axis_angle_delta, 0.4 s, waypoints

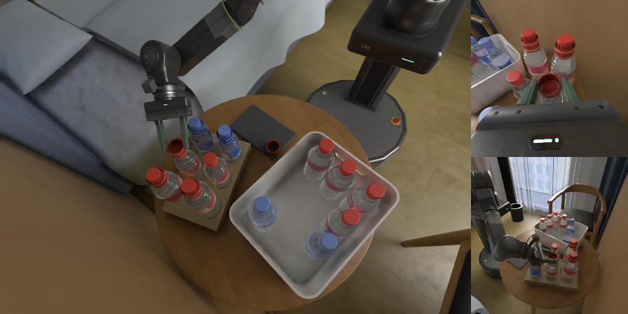R 781 -359 901, 66 53 -54, 63 -78 0, 47. Camera 899 -9 1450, -28 -32 -90, -54 83 -12

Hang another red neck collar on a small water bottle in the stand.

position: 0.0 0.0 -2.9; rotation: -0.15 0.81 0.57 0.1; gripper: 4.6
